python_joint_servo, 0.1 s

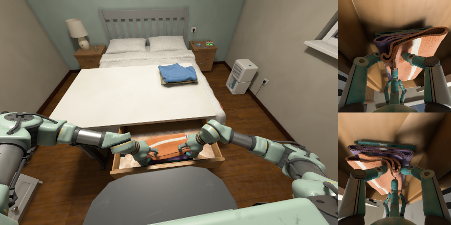R joints 33 46 -60 118 -149 83 65, 395 -141 783, 14 37 -92, -88 46 5, 33, tips 0 -26 145, 20 12 144, -20 12 144. L joints 77 31 -120 117 -148 51 119, 394 47 783, 14 -38 -92, 88 47 -6, 36, tips 0 28 145, 22 -13 145, -22 -13 145. Torso joints 400. Base. Head -8 48. Camera 104 -12 1433, 66 -9 -74, -14 -99 0
right.servo_j([0.582, 0.802, -1.053, 2.063, -2.607, 1.441, 1.134])
right.gripper.move(0.033)
right.move_thumb(0.000, -0.026, 0.145)
right.move_index(0.020, 0.012, 0.144)
right.move_middle(-0.020, 0.012, 0.144)
left.servo_j([1.337, 0.541, -2.088, 2.036, -2.576, 0.890, 2.086])
left.gripper.move(0.036)
left.move_thumb(0.000, 0.028, 0.145)
left.move_index(0.022, -0.013, 0.145)
left.move_middle(-0.022, -0.013, 0.145)
torso.move(0.400)
base.move(0.000, 0.000, 0.000)
head.move(-0.141, 0.836)

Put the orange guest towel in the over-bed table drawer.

right.servo_j([0.584, 0.802, -1.054, 2.065, -2.601, 1.447, 1.134])
right.gripper.move(0.035)
right.move_thumb(0.000, -0.027, 0.145)
right.move_index(0.022, 0.013, 0.146)
right.move_middle(-0.022, 0.013, 0.146)
left.servo_j([1.338, 0.543, -2.086, 2.039, -2.566, 0.888, 2.083])
left.gripper.move(0.056)
left.move_thumb(0.000, 0.034, 0.147)
left.move_index(0.032, -0.019, 0.147)
left.move_middle(-0.031, -0.018, 0.147)
head.move(-0.142, 0.836)
